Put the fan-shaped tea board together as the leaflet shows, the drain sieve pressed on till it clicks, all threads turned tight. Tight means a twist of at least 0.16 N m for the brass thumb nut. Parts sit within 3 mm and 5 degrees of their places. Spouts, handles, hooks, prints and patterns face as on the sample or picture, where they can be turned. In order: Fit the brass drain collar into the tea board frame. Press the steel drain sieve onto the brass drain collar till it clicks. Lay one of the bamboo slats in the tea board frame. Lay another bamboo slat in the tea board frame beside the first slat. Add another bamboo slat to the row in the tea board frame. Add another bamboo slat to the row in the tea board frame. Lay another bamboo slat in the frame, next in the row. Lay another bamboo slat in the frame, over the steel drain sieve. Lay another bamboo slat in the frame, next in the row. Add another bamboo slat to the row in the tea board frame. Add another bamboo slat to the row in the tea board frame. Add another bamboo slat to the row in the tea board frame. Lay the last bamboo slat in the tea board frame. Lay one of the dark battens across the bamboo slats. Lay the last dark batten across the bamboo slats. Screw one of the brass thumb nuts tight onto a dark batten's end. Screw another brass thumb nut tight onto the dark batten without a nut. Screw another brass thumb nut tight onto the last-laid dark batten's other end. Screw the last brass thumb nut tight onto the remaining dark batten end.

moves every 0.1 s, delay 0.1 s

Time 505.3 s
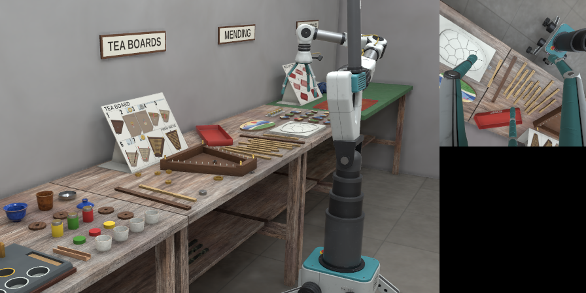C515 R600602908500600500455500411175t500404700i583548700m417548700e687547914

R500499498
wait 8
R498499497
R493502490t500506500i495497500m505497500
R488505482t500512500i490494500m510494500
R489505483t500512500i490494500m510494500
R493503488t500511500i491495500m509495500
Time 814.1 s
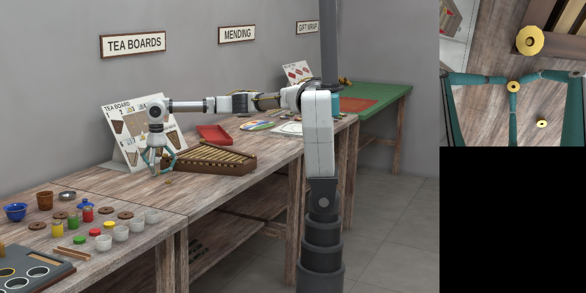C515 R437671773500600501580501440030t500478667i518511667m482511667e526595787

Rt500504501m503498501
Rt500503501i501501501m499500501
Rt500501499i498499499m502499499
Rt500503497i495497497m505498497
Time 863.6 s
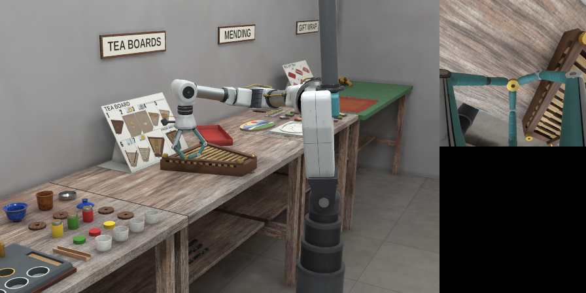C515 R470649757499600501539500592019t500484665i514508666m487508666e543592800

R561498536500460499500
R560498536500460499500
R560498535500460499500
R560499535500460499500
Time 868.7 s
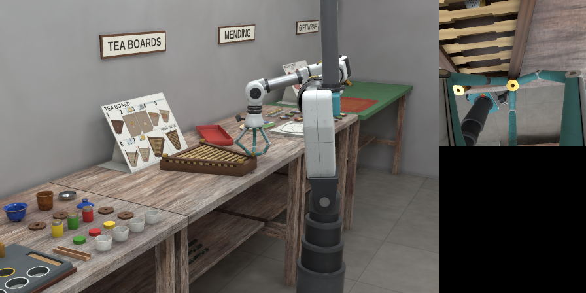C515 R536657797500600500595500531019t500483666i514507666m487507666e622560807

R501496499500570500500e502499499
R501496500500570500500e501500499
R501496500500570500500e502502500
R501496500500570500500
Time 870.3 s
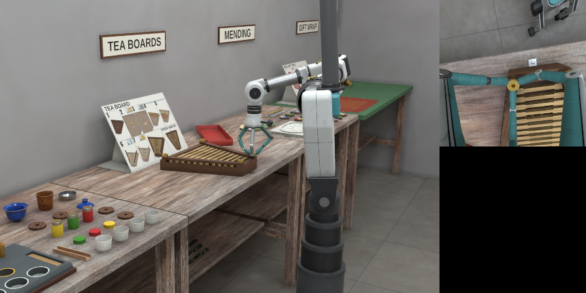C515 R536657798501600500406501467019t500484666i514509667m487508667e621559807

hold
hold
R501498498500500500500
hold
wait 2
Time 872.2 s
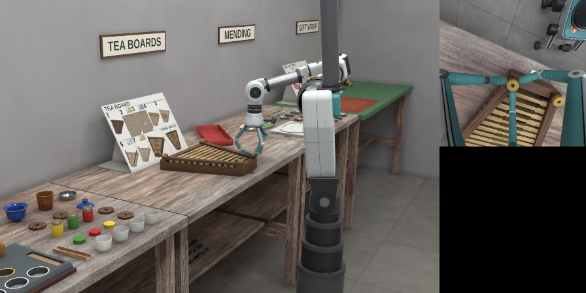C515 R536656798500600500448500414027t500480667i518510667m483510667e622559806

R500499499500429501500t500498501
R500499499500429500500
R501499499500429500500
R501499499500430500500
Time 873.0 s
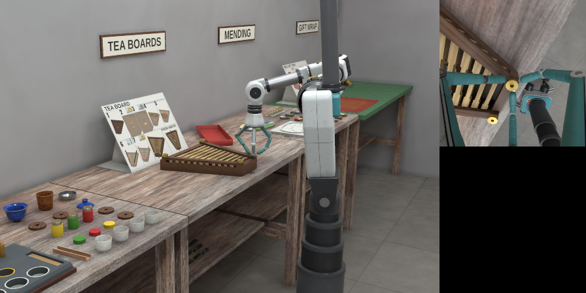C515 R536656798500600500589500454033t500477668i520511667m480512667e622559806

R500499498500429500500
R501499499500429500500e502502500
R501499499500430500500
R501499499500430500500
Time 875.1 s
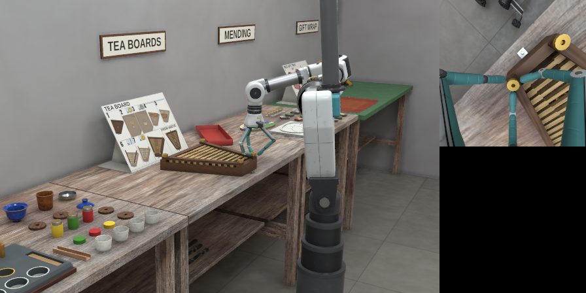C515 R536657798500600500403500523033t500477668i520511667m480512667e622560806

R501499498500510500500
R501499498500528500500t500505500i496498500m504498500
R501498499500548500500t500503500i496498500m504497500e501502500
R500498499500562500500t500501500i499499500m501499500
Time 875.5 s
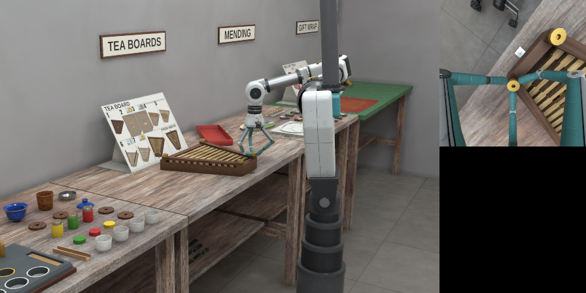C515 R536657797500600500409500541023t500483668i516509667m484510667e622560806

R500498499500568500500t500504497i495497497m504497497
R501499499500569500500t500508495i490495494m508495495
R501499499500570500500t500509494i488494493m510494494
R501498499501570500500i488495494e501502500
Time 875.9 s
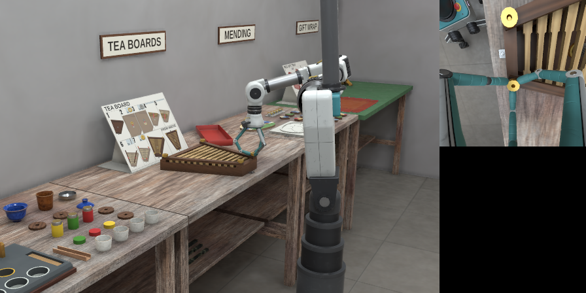C515 R536657797500600500472500596019t500485666i515507667m486508666e622560807

R501498500500571500500t500508496
R501498500500571500500
R502498500500571500500
R502498499500570500500i489497495m509496496
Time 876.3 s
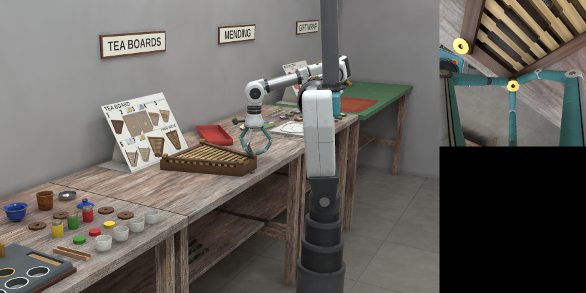C515 R536657797500600500551500586018t500485666i515507666m486508666e621560807

R502498499500570500500
R502498499500570500500e502500499
R502498499500571500500
R502498499500571500500t500507497i490497495m508496496
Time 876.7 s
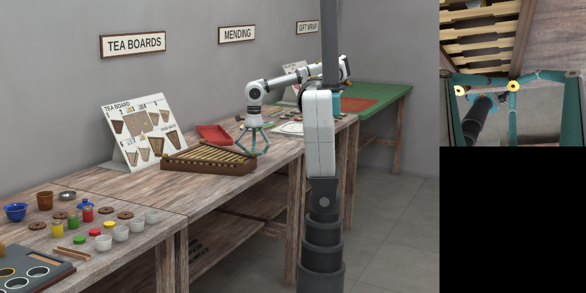C515 R536657798500600500595500532018t500485666i514507667m486508666e621560807

R503498499501571500500
R503498499501570500500i491497495
R502498498501570500500e501500500
R502498498500570500500
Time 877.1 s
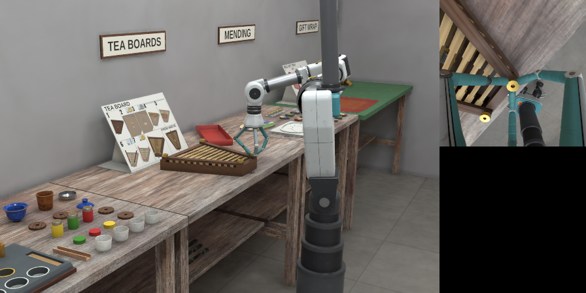C515 R536657798500600500583500444018t500485666i514507667m485507666e621559807

R502498498500571500500
R502498498500571500500
R502498498500571500500e502500499
R502498498501570500500
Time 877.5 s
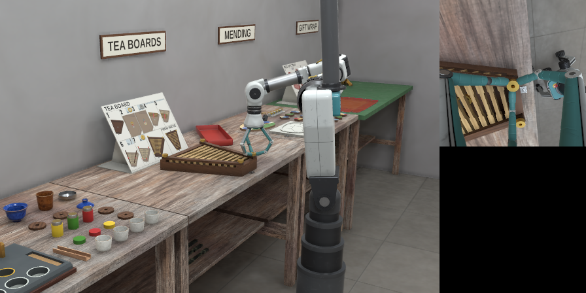C515 R536657798500600500526500403018t500485666i514508667m485508666e621559807

R501498498501570500500
R501498498500570500500t500505497i493496496m509497496
R501498498500570500500
R501498498500571500500e501501500
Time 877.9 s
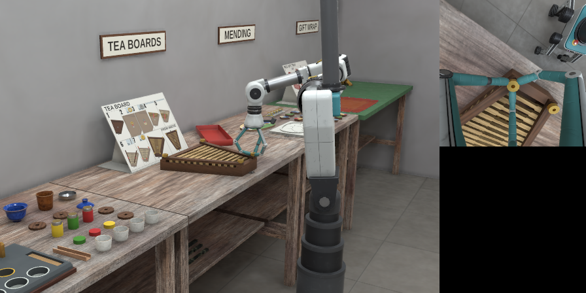C515 R536657798500600500448500415019t500485666i514508667m485508666e621559807

R501498498500567500500i492497496
R500498498500548500500
R500498498500526500500
Rt500504498i493498496m507497497
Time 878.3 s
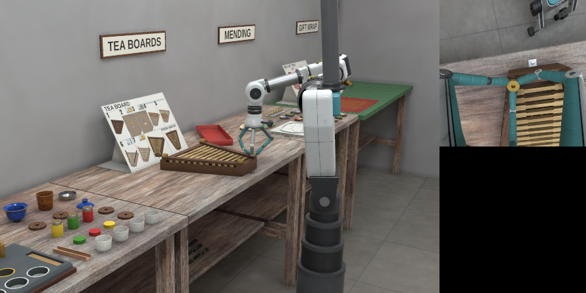C515 R536657798500600500405500469019t500486666i514508667m485508666e621559807

Rt500502499i494499497m506498498
hold
Rt500503499i494498497
R500499499501499500500t500502499i497499498m503499498
R500499499501497500500t500501500i499500500m501500500
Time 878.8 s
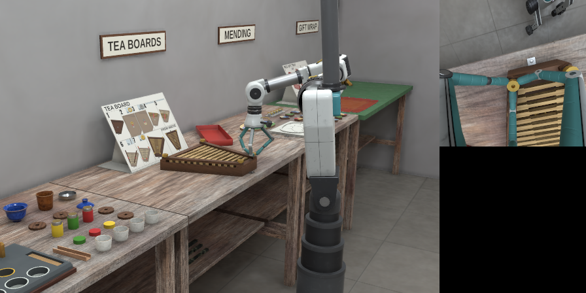C515 R536657798500600500404500472019t500485667i514508667m485508666e621559807

R500498499500484500500t500499500i501500500m499500500
R500498499500463500500t500498500i501501500m499501500
R500499499500445500500t500498500i502501500m498502500
R501499499500434500500t500498500i502502500m498502500e501501499
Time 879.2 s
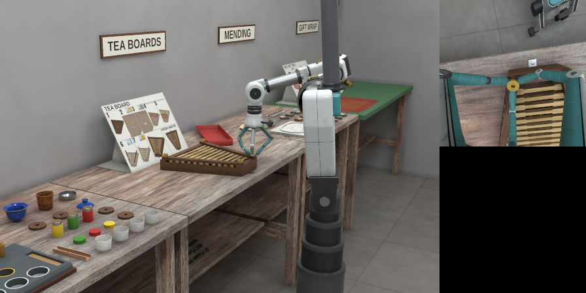C515 R536657798500600500410500456022t500483667i516509667m484509667e621559807

R501499499500431500500t500495500i504502500m497502500
R501499499500430500500i503502500
R501498498500429500500
R501499498500429500500m499500501
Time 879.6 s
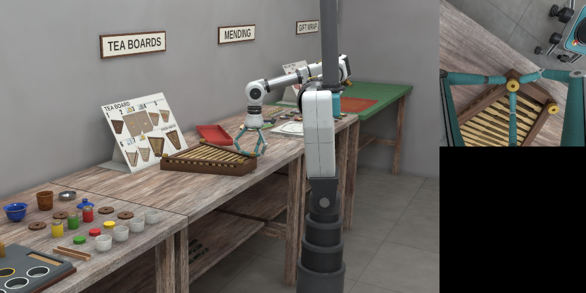C515 R536657798500600500466500406031t500478667i519511667m481511667e621559806

R501499498500429500500m499500501e501502500
R500499499500430500500
R500498499500430500500
R500498499500430500500
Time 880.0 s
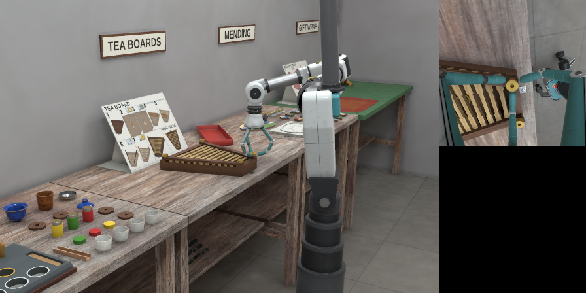C515 R536657798500600500555500416033t500477667i520511667m480511668e621560807

R500498499500429500500
R501499499500429501500e502501499
R501499499500429501500
R501499499500429501500
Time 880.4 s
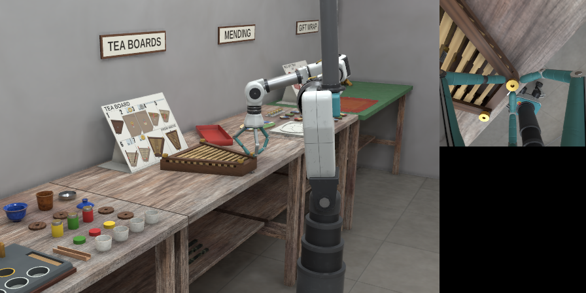C515 R536657798500600500596500473033t500477667i520511667m480511668e621559807

R500498498500430500500
R500499498500430500500
R500499498500430500500e501504501
R501499499500429500500
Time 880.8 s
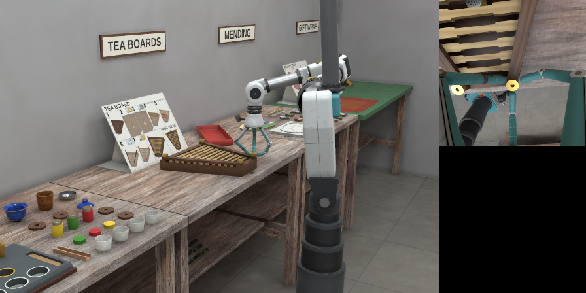C515 R536657798500600500586500551033t500477667i520511667m480511668e621559806

R501498499500429500500
R501499499500429500500
R500499499500430500500
R500498499500430500500
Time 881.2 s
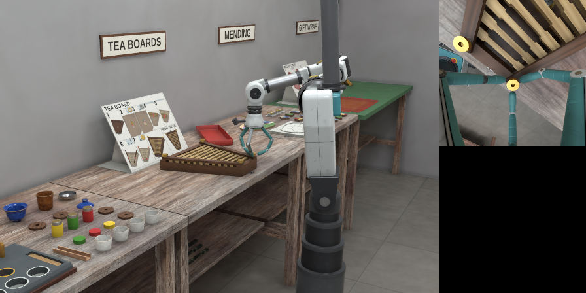C515 R536657798500600500521500598033t500477667i520511667m480511668e622560807

R501498499500430500500e502500499
R501498499500429500500
R501499498500429500500
R500499498500429500500
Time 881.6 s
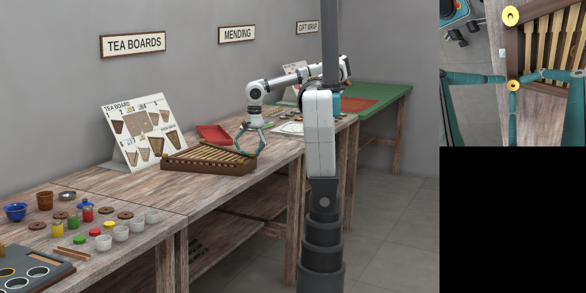C515 R536657798500600500444500583033t500477667i520511667m480511668e622560807

R500499498500442500500e501501500
R500499499500463500500
hold
hold
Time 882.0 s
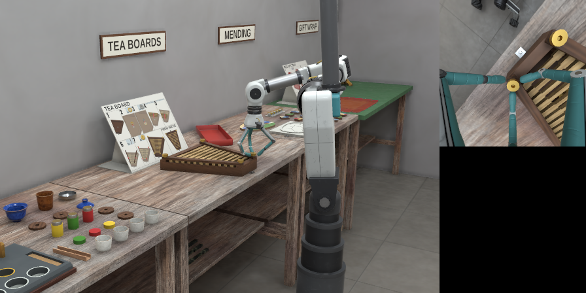C515 R536657798500600500404500528033t500477667i520511667m480511668e622560807

hold
hold
R501498499500504500500t500502500i498499500m503499500
R501498499500510500500t500504500i496497500m504498500
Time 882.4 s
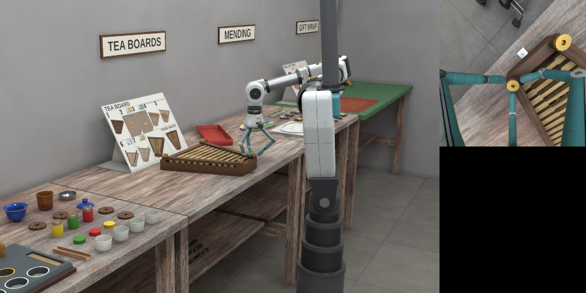C515 R536657798500600500403500523033t500477667i520511667m480511668e622560807

R501498499500529500500t500504500m504498500
R501499498500548500500t500504500i496498500m504497500
R500499499500562500500t500501500i499500499m501499499e501500500
R500499499500567500500t500503498i495498497m504498497
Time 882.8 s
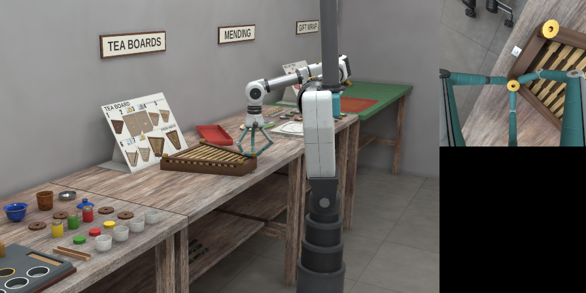C515 R536657798500600500423500564022t500483667i516509667m485509668e622560806

R500499499500569500500t500506496i491496495m508495495
R501499499500570500500t500509495i488494494m511494494e501501500
R501498499501570500500t500507496
R501498499501571500500
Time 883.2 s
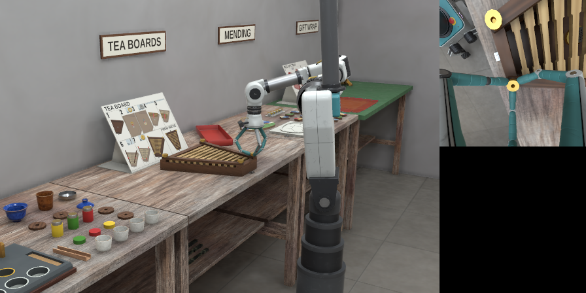C515 R536657798500600500493500600018t500485665i515507666m486507666e621560807

R501498499500571500500
R501498499500571500500
R501498499500570500500e502499499
R501498499500570500500
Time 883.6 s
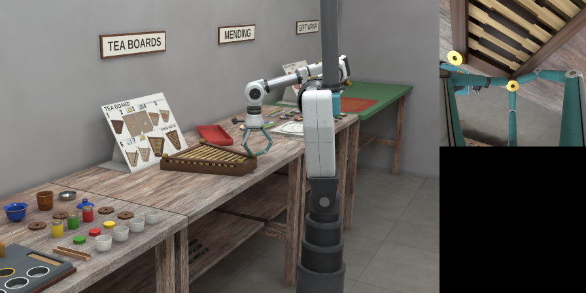C515 R536657798500600500568500573018t500484665i515506666m486507666e621560807

R501498499501570500500
R501498499501570500500e502500500
R501498499501570500500
R501498499500571501500
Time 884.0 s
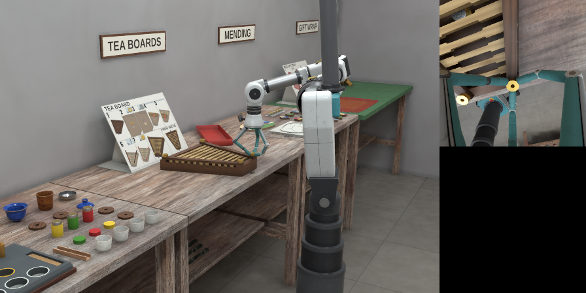C515 R536657798501600500599499512018t500484665i514506666m486507666e621560807

R501498499500571501500
R501498498500571500500e502501500
R501498498500570500500
R501498499500570500500
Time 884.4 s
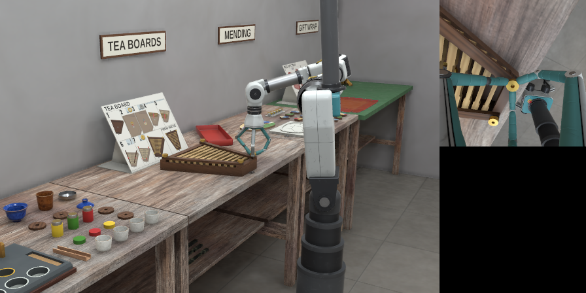C515 R536657798500600500576500435018t500484665i514506666m486507666e621559807

R501498499500570500500i489497495
R501498499500570500500
R501498499500571500500e501500499
R501498498500571500500
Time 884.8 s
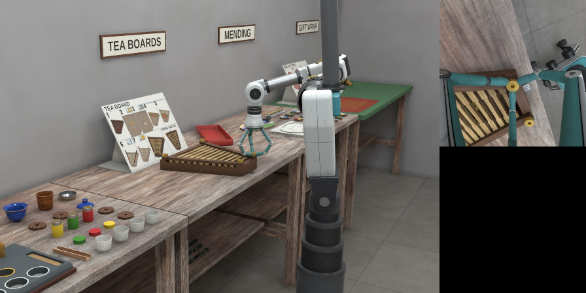C515 R536657798500600500506500400018t500485665i514507666m486507666e621559807

R501498498500570500500
R501498499500570500500
R501498499500570500500e500501500
R501498499500567500500
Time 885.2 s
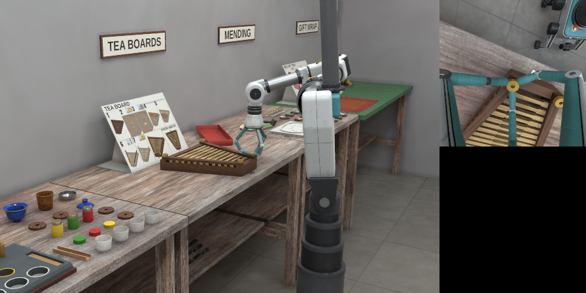C515 R536657798500600500431500427018t500485665i514508666m486508666e621559806

R501498499500548500500
R501498499500526500500
Rt500505498i489495494m511494494
hold
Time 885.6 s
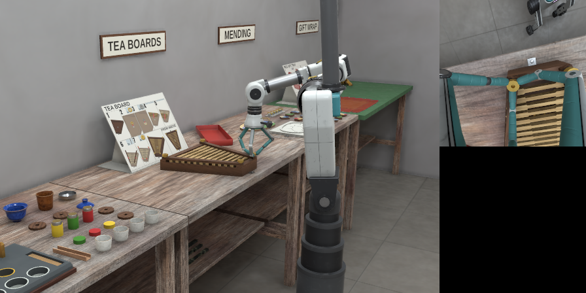C515 R536657798500600500404500471018t500485665i514508666m486508666e621559807

hold
hold
R501498499500498500500t500503499i494497497m506497497
R500498499500492500500t500500499i499500500m501500500
R500498499500473500500t500499500i501500500m499500500
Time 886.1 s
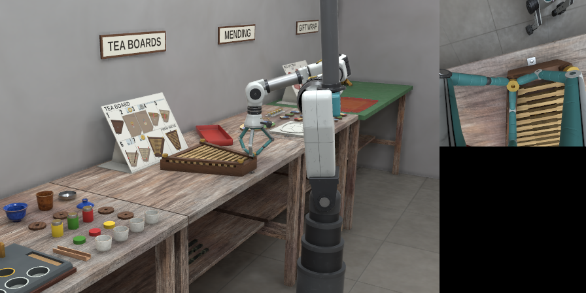C515 R536657798500600500404500470019t500485666i514508666m486508666e621559807

R500499498500453500500t500498500i501501500m499501500
R500499498500439500500t500498500i501501500m499501500
R501499498500432500500t500497500i502501500m498502500e501502500
R501498499500430500500t500496500i503501500m497502500
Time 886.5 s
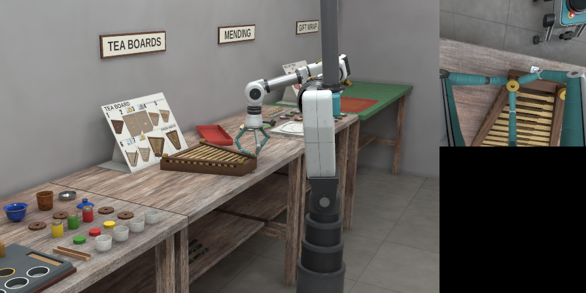C515 R536657798500600500440500420025t500481666i516509667m483509667e621559807

R501498499500429500500t500498500
R500498499500430501500t500499500i502501500
R500499498500430501500t500499501i501501500m499501500
R500499498500430500500i501501500e501501500
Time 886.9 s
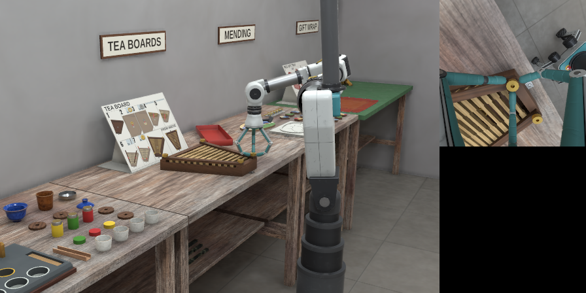C515 R536657798500600500507500400030t500479666i519510667m481511667e621559807

R501499498500429500500t500499501
R500499499500429500500t500499501m499500501
R501498499500429500500
R501498499500430500500e502502500
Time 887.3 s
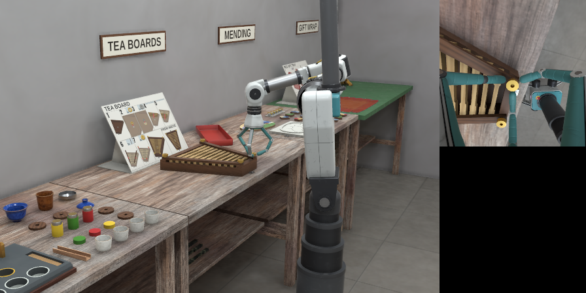C515 R536657798500600500577500437032t500477667i520511667m480511667e621559807

R501499499500430500500
R500499499500429500500
R500499499500429501500
R500498498500429501500
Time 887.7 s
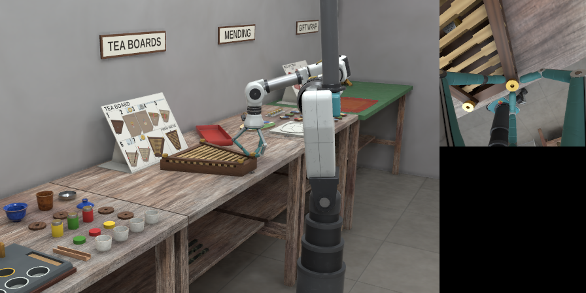C515 R536657798500600500597500523033t500477668i520511667m480511668e621560807

R501498498500430500500e501501500
R501498499500430500500
R500499499500430500500
R500499499500429500500
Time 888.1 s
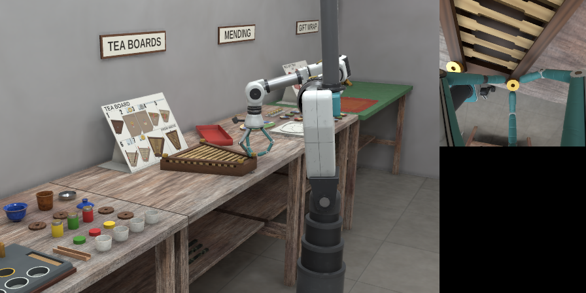C515 R536657798500600500559500581033t500477668i520511667m480511668e621560807

R501499498500429500500e501503500
R501499499500429500500
R501499499500430500500
R500498499500430500500
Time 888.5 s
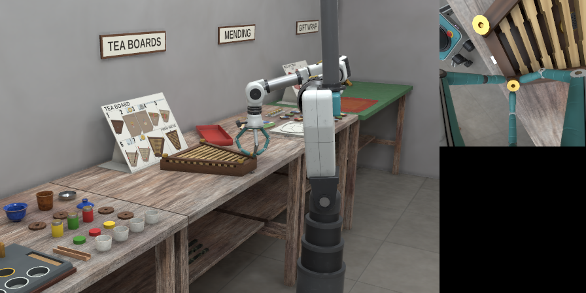C515 R536657798500600500481500598033t500477668i520511667m480511668e622560807

R500498499500430500500
R500498499500429500500
R501499499500433500500e501501499
R501499499500452500500
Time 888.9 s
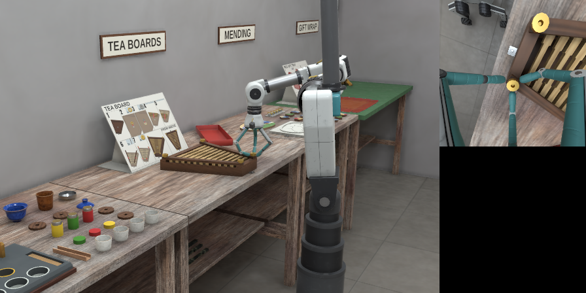C515 R536657798500600500415500553033t500477668i520511667m480511668e621560807

R501499498500474500500
hold
hold
hold
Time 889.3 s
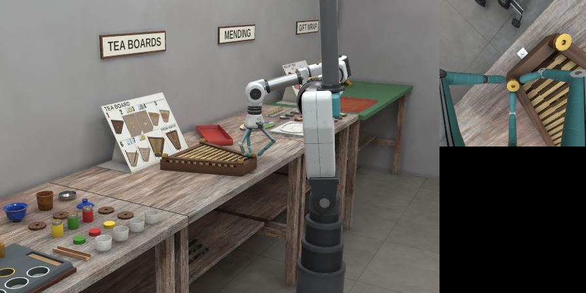C515 R536657798500600500403500524033t500477668i520511667m480511668e622560806

R500499499
R500499499500502500500t500505500i496498501m505498500
R500499499500505500500
R500498499500518500500t500505500i496498500m505498500
R500498499500538500500t500501499m501499499
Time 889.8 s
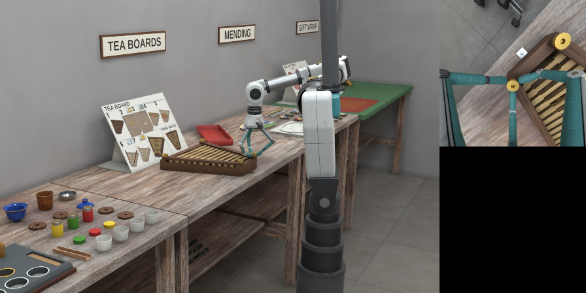C515 R536657798500600500404500527024t500482668i516509668m484509668e622560807

R501499499500556500500t500504498i494497497m505497497
R501499499500565500500t500507496i491495495m508495495e501501500
R501499499500569500500t500508496i490495495m509494495
R501498498500570500500t500508496i490494495m509494495
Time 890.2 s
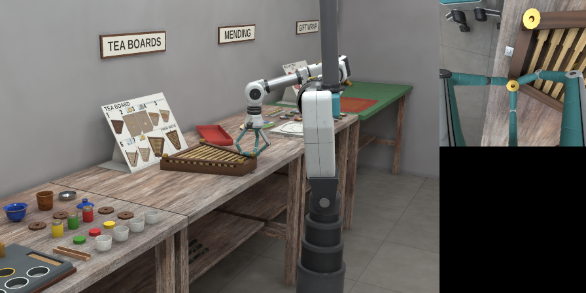C515 R536657798500600500437500578019t500484666i514508667m487509666e621560807

R501498498500570500500t500509495i489494494m510493494
R501498498501570500500i490494494m509493495
R501498499501570500500t500508496e501501500
R501498499501571500500i491494495m508494495
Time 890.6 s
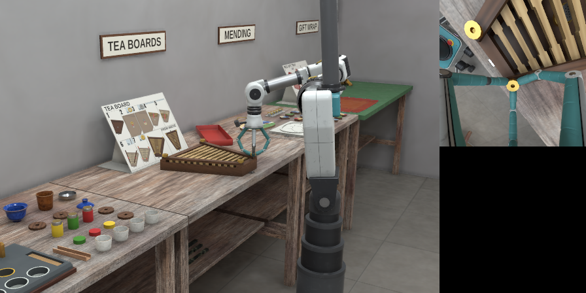C515 R536658798500600500513500599018t500485666i514508667m487508666e621560807

R500498499500571500500
R501498499500570500500
R500498499500570500500t500507496m508494496
R501498499501570500500i492495495e502501500
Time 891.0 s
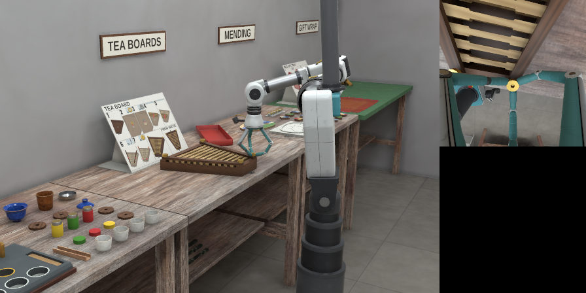C515 R536658798500600500587500550018t500484666i514508667m487508666e621560807

R500498499501571500500
R500498499501570500500m508494495
R500498499500570500500
R500498499500570501500
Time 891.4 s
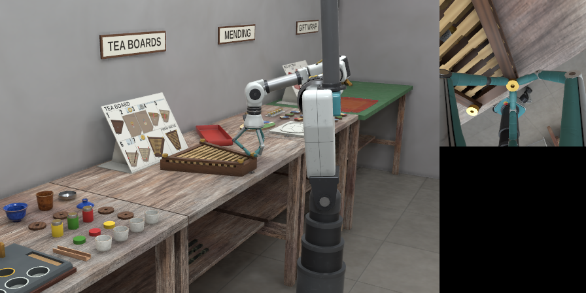C515 R536658798500600500598500481018t500484666i514508667m487508667e621560807

R501498499500571501500
R501498499500571500500e501501499
R501498499500570500500
R501498499500570500500
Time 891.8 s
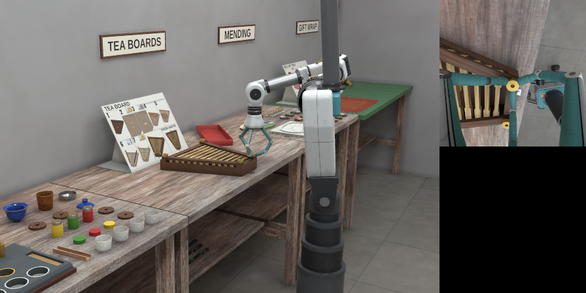C515 R536658798500600500554500416018t500484666i513508667m487508667e621559807

R501498499500570500500
R501498499500571500500
R501499499500571500500e500501500
R501498499500570500500
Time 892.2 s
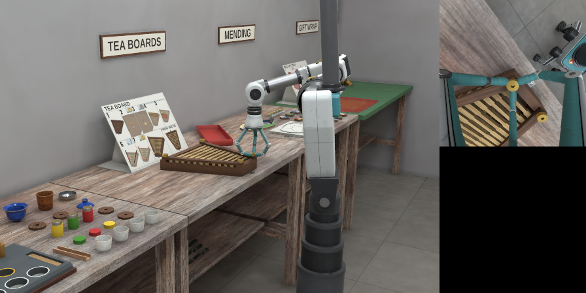C515 R536658798500600500475500403018t500484666i513508667m487508667e621559807

R501498499500570500500
R502498498500570500500
R502498498500559500500i488497495m507491495
R501498497500537500500
